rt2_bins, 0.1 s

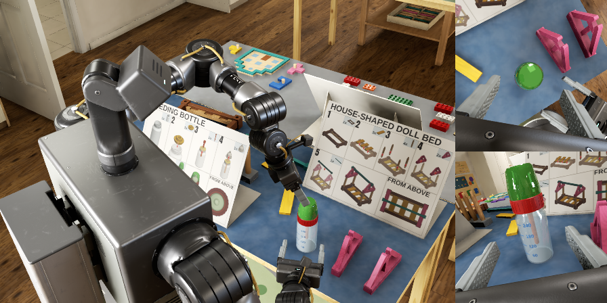R 494 -44 91, 75 66 -7, 66 -75 0, 90. L 538 22 230, 38 -18 -91, -45 -89 0, 81. Base. Camera -191 -753 1197, 43 66 -61, 81 -58 -6

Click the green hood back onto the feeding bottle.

0 122 122 131 128 128 128 47 125 130 142 128 128 128 66 128 128 128
